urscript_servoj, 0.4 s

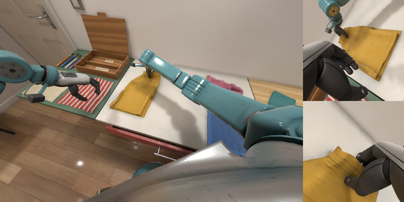R joints 67 11 -46 55 12 -81 67, 685 -208 127, -4 3 -100, 80 -60 -5, 2, tips 18 42 121, 24 60 125, 4 59 124. L joints 86 48 -73 105 89 -62 -11, 515 133 265, 0 0 -100, -42 91 0, 39, tips 15 -20 124, 21 -74 125, 4 -74 125. Torso joints 241. Base. Head -20 55. Camera 163 -25 617, 54 -20 -82, -34 -94 0
servoj([1.1661, 0.1969, -0.8111, 0.9674, 0.2051, -1.4206, 1.1618]) # right
rq_move(250) # right
set_thumb([0.018, 0.042, 0.121]) # right
set_index([0.024, 0.060, 0.125]) # right
set_middle([0.004, 0.059, 0.124]) # right
servoj([1.4986, 0.8295, -1.2694, 1.8331, 1.5458, -1.0845, -0.1932]) # left
rq_move(151) # left
set_thumb([0.015, -0.020, 0.124]) # left
set_index([0.021, -0.074, 0.125]) # left
set_middle([0.004, -0.074, 0.125]) # left
set_torso([0.241])
set_base([0.000, 0.000, 0.0000])
set_head([-0.3493, 0.9599])

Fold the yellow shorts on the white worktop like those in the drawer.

servoj([1.1642, 0.1996, -0.8101, 0.9799, 0.2044, -1.4295, 1.1635]) # right
rq_move(255) # right
set_thumb([0.021, 0.071, 0.106]) # right
set_index([0.020, 0.035, 0.114]) # right
set_middle([0.004, 0.047, 0.119]) # right
rq_move(150) # left
set_middle([0.004, -0.073, 0.125]) # left
set_base([0.000, 0.000, -0.0001])
